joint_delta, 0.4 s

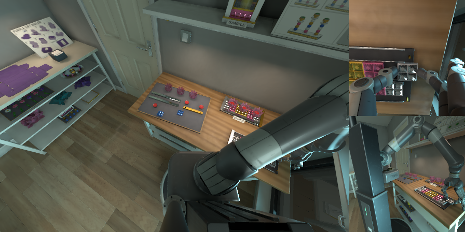R joints 60 45 -20 102 12 43 14, 195 -534 33, 0 0 -100, -48 -88 0, 42, tips 0 -32 175, 30 103 174, 0 33 177, -30 94 176. Torso joints 769. Camera 9 157 824, 53 0 -85, 1 -100 0

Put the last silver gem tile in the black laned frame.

R530505516479492547464505t500496500i500501500m500503500r500500500
